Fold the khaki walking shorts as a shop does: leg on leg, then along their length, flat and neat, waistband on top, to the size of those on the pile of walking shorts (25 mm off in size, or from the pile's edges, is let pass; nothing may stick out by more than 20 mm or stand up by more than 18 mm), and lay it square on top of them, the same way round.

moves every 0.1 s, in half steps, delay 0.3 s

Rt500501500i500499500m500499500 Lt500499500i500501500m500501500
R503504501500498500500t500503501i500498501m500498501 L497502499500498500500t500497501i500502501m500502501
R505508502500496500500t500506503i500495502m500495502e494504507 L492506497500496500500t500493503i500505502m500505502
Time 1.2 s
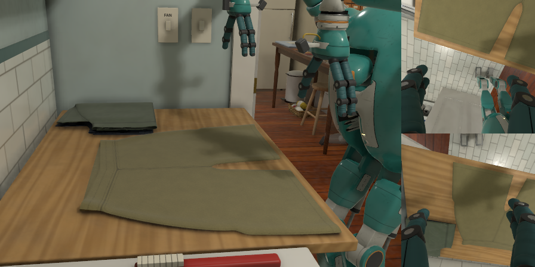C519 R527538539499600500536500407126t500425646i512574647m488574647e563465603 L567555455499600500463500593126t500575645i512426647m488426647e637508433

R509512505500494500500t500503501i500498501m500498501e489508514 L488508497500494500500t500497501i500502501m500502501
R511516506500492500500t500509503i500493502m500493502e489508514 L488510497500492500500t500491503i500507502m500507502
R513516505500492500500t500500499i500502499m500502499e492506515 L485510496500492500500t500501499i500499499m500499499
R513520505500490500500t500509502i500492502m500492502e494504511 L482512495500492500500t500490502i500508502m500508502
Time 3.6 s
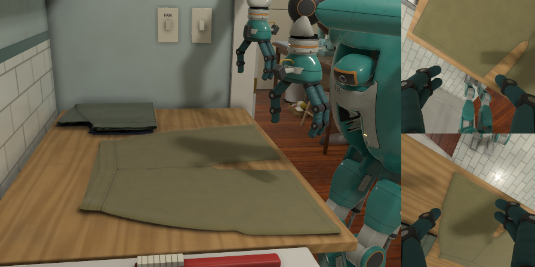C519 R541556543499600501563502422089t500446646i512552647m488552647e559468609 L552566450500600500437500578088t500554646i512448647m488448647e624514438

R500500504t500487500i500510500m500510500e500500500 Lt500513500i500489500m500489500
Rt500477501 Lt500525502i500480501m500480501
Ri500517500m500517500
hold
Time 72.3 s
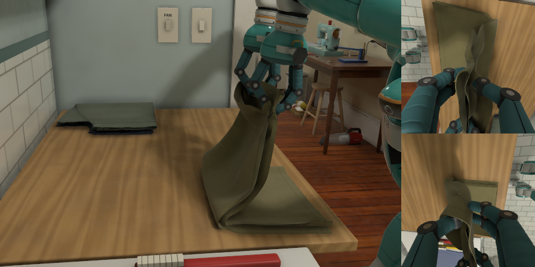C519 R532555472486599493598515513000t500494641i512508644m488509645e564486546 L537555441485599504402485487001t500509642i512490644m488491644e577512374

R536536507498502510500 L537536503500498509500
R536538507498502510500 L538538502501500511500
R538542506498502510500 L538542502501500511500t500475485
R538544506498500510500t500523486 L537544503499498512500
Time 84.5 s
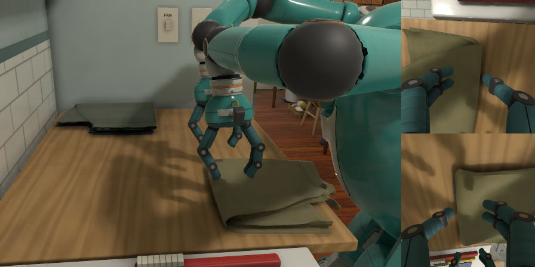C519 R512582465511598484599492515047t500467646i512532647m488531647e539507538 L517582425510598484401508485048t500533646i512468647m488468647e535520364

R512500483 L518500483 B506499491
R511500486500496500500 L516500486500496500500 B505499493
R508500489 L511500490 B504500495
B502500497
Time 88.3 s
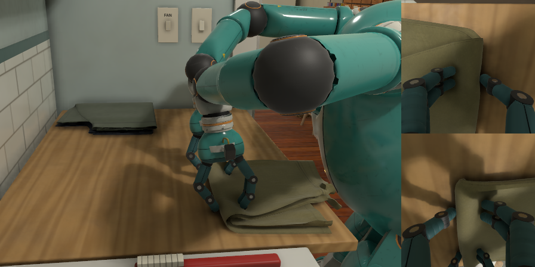C519 R511600465516597483598487515036t500474644i512528646m488526645e536519537 L516600425516597483402513485036t500525644i512473646m488472645e528525366

R501504502t500510497i500487497m500490497 L502502499t500490497i500510497m500514497
R501502502t500506499i500490498m500493499 L502502499t500493499m500511498
R503502501t500506499i500491499m500493499 L502502499i500507499
R503502501 L504504498t500493498i500507498m500510498
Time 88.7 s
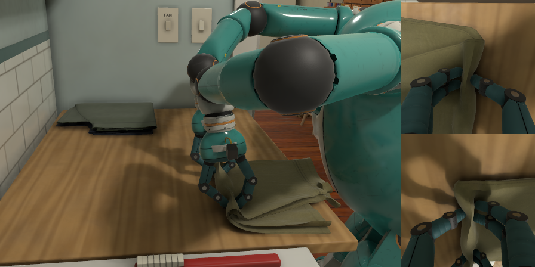C519 R512600465516597483598487515010t500489640i512518644m488514643e536519537 L517600425516597483402513485011t500511640i512485644m488482644e528525366

R503504501t500509497i500490498m500492498 L504504498t500492498i500508498m500510498
R504504500i500490497m500491497 L504504498t500491497i500509497m500511497
R505504502t500510496i500490497 L504504498i500510497
Rt500511496i500489497m500490497 L506504499t500490496m500511497
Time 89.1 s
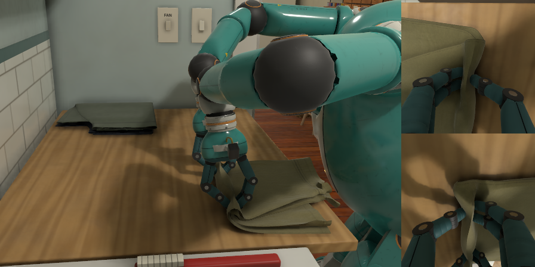C519 R513600465515597483598487515009t500488642i512515645m488513644e536518538 L517600425515597483402513485008t500511641i512486644m488485644e528525366

R505504502
Rt500512495m500490496 L506504499i500510497m500511497
R505506502t500513495i500489496m500489496 Lt500489496
R507506501 L505506497
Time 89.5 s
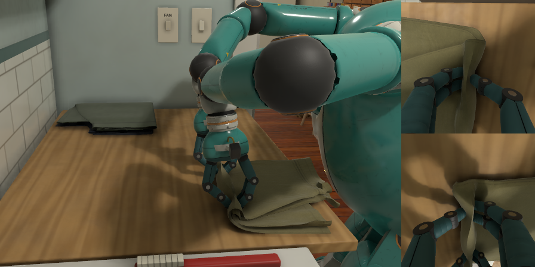C519 R513600465515597483598487515007t500488642i512513645m488512645e536518538 L518600425515597483402513485007t500511642i512487645m488486644e528525366

R508506503 L508506498t500488495i500511496m500511496
R508506503i500489496
Rm500488495 L505504497
L505504497
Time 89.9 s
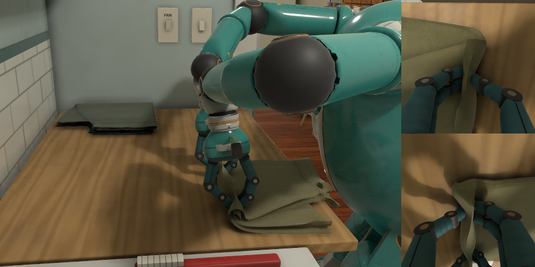C519 R514600465515597483598488515007t500489643i512513645m488512645e536518539 L519600425515597483402513485007t500511642i512487645m488487645e528525366

Rt500514494
hold
hold
hold
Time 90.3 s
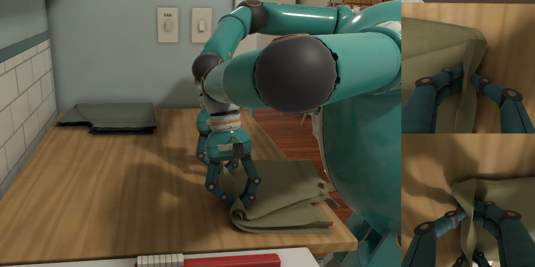C519 R515600465515597483598488515007t500488643i512513645m488512645e536518539 L519600425515597483402513485007t500511642i512487645m488487645e528525365

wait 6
R505496502 L504496498
R507488501501500502500 L505488497499500503500
R505478502499500503500i500489496 L505478497t500488495
R505468502497500504500 L504468498497502504500m500511496
R503464501498502505500 L503464501498502505500
R503462501500502504500t500513494i500489496m500488495 L503462501498502505500t500488495i500511496
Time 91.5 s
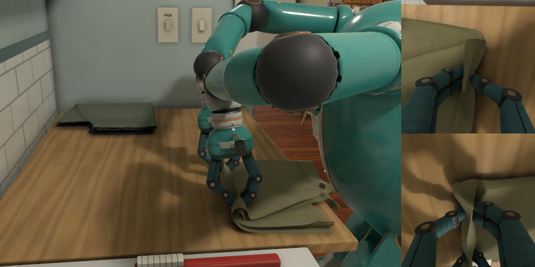C519 R515598465514597483598488515005t500490643i512511645m488512645e536516539 L520598425514598483402512485005t500510642i512488645m488488645e529524365

R503460501498502505500 L504460500498500505500
R504460500 L504462500498500505500
R503464501499500503500 L504464498m500512496
R503468501500500504500 L502468499499502503500t500487494i500512495
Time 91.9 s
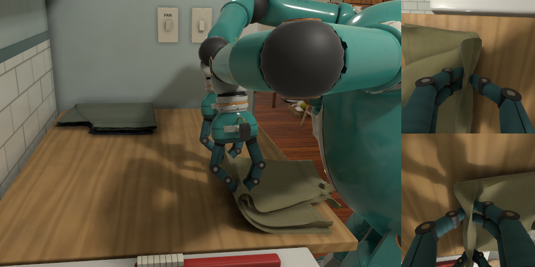C519 R516590466511598481599492514004t500490643i512511645m488511645e537510542 L521590425510598481401508486005t500510643i512487645m488488645e530520365

R503472501 L502474499497502504500
R503478501499502503500 L503480501
L501488502i500513495m500512495
R500498500498500501500 L500496500500500500500
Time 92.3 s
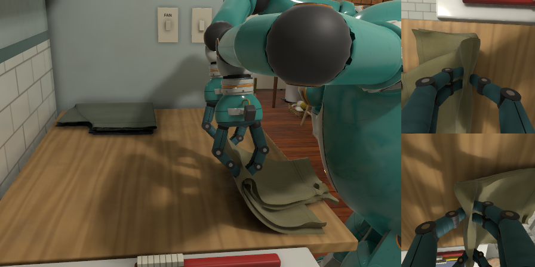C519 R517583466508598481599495514004t500490643i512511645m488511645e538505544 L521583425507598481401505486005t500510643i512487645m488488645e531516364

R500500500
hold
hold
hold
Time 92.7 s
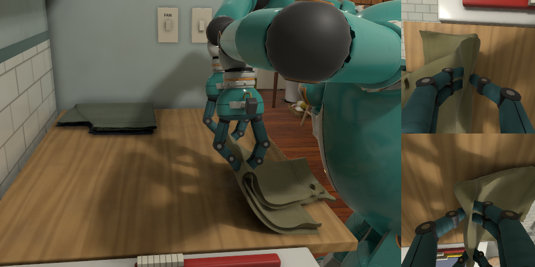C519 R517580466506598480599497513004t500490643i512511645m488511645e539502545 L522580426506598480401504487005t500510643i512488646m488488645e531515365

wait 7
R500488500 L504488498
R502476499500502500500 L506476499498502501500
R503470501 L504470500
R504468503498502501500m500487495 L503468501
R505464502 L502466499498500501500
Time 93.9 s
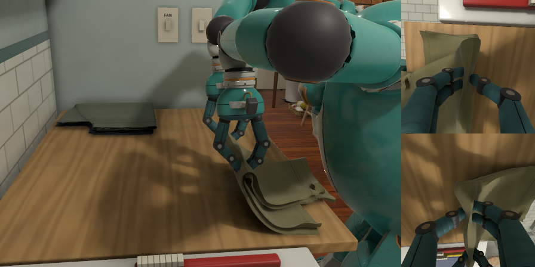C519 R517579466506598480599497513004t500490643i512511645m488511645e539502545 L522579425507598480401504487005t500510643i512488646m488488645e531515364

R504464500t500514494 L502464499496502502500
R504462500498502501500 L502462499
R503460501i500489496 L500462500498502501500e501480502
R502460499498502501500 L499460498498504501500
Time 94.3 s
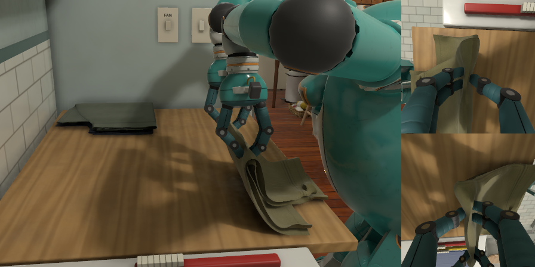C519 R518573466505598479599497512004t500490643i512511645m488511645e540498546 L523573426506598479401503487005t500510643i512488646m488488645e531512365

R504462498496504500500i500488495 L498460496498504501500
R502460499496506500500t500515493 L496462497496504500500
R502460499498506501500 L495462498496506500500
R501460497498508501500m500486495 L489460496496508500500
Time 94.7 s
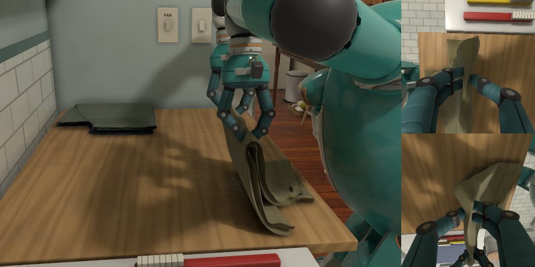C519 R519564465504597477599498511004t500490644i512511645m488511646e542494548 L523563425504597477401502490005t500510643i512488646m488488645e532508365

R499458494496510500500 L483458492496510502500
R497458493496512500500m500486494e513474499 L479458492496514502500
R497458493496516502500i500487495 L476458491496516500500m500512495
R496462491496518502500m500486494 L472462491496516500500e497490508
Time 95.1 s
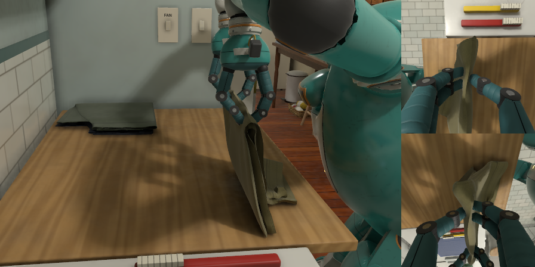C519 R519555465503597475600499506004t500490644i512511645m488511646e544490549 L522555425503597475400502494005t500510643i512488646m488488645e531507366

R495466489496518500500e506488499 L469466490495518503500e503478505
R495470489496518500500t500516492e509482496 L467474491495520503500e506474504
R493480490496520502500e510480493 L468480493496520502500e505482502
R495482489497520504500 L468482493496520502500e504486503
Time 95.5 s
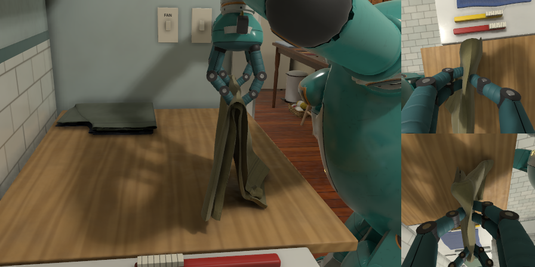C519 R518546463499596472600499495004t500490644i512511646m488511646e547484549 L516546423500596472400501505005t500510643i512488646m488488645e530505368

R495492489496520502500 L468490493495520503500e500490504
R495494489496520502500 L467494496495520504500
R494492487496522502500 L465494496497520504500
R494494487496522502500 L465496496496522502500
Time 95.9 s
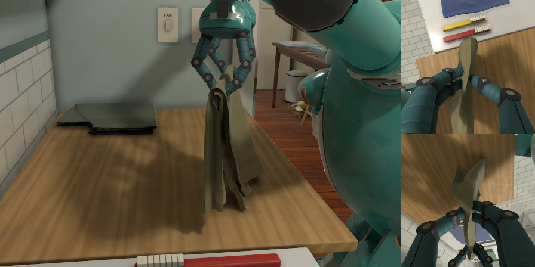C519 R517541460494595470598500480004t500490644i512510646m488511646e549480547 L509541421494595470402500520005t500510643i512488646m488488645e532500368

R493494486496522502500 L465494496497522504500
R493494486496522502500 L466494498497522504500
R492494484497522504500 L464496499497522504500
R492496484499522503500 L464498499497522504500
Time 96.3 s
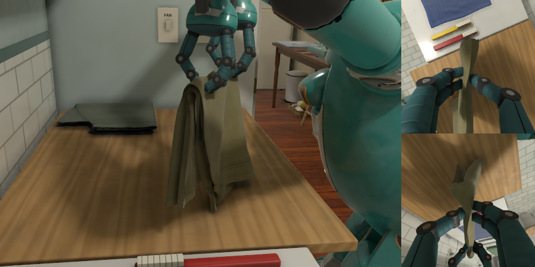C519 R516540458488594469594501467004t500490644i512510646m488511646e550477545 L502540420489594469406500533005t500510643i512488646m488488645e531500369

R492494484499522503500 L464496499497524504500
R492496484497522504500 L465496501499524503500
R490496483497524504500 L465496501499522503500
R490496483499524503500 L465498501497522504500
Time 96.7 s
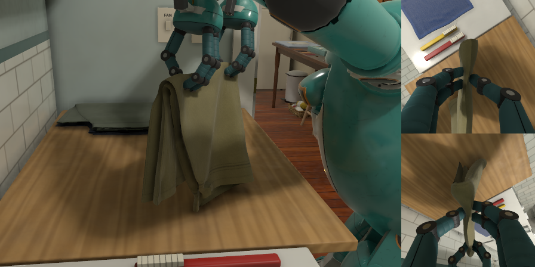C519 R514539454481593470586501449004t500490644i512510646m488511646e552474540 L493539419481593469413498550005t500510643i512488646m488488645e530501369

R492498482499522503500 L466498503497522504500
R490498483497520504500 L468498502499522503500
R490498483499520503500 L469498504499522503500
R490498483499520503500 L470498503499520503500
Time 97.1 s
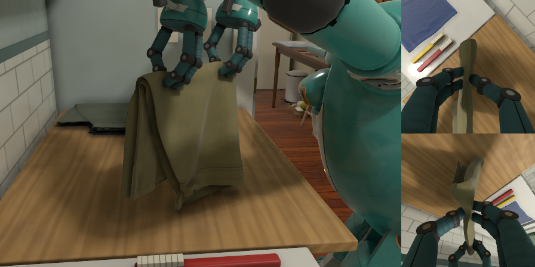C519 R511538450474592473576503435004t500490644i512510646m488511646e555471534 L485538419474592472424498564005t500510643i512488646m488488645e529502370

R490498483498520501500 L471500505500518504500
R491498485498518501500 L473500504499518503500
R491498485499518503500 L475498503499518503500
R491498486499516503500 L478498504499516503500
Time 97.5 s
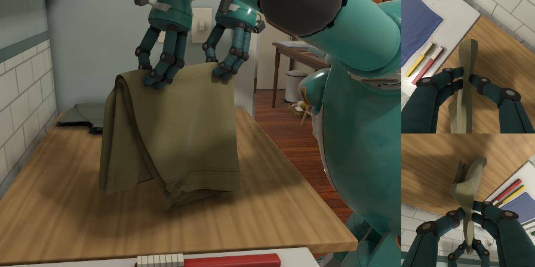C519 R509538446468592476565503424004t500490644i512510646m488511646e557470528 L478537420468592476435498576005t500510643i512488646m488489645e529502370

R491498486499514503500 L479500503499514503500
R491500486501514502500 L480500505501514502500
R493500490501512502500 L482500504501512502500
R497500493 L489500501499508503500e504496500
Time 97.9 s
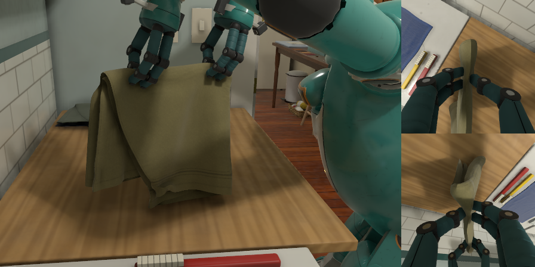C519 R506538443464591480555503416004t500490644i512510646m488511646e558469521 L473537421464591480445497584005t500510643i512488646m488489645e528503370

R499498498498502501500 Le505494497
hold
R503498501500500500500
hold
